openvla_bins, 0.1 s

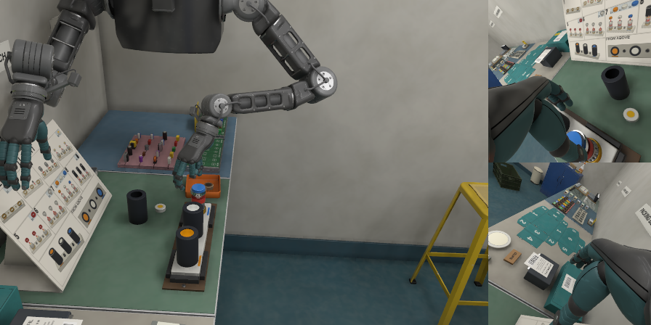R -425 12 893, -5 87 48, -3 48 -88, 96, tips 15 -12 123, 21 106 124, 4 106 125, -13 107 122. L -157 46 1268, -5 87 49, 53 -39 75, 73, tips 15 -2 125, 24 -91 126, 6 -91 126, -10 -40 66. Base. Camera 1626, 5 -87 -48

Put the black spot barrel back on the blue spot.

128 128 128 128 128 128 255 128 128 128 128 128 128 128 128 128 128 128 128 111 128 127 129 115 121 196 128 128 128 128 128 128 128 128 128 128 128 128 128 128 128
